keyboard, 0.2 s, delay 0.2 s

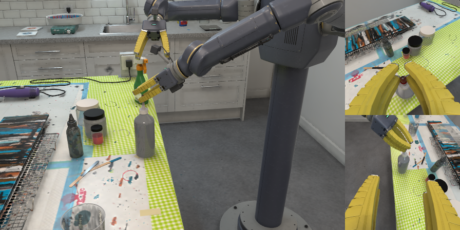R -78 318 1203, -5 64 -77, -100 0 6, 90. L -109 390 995, -78 57 25, 31 0 95, 11. Camera 610, 0 42 91, 100 1 0

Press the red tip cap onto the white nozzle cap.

R> x1 L> f8 w1 x4
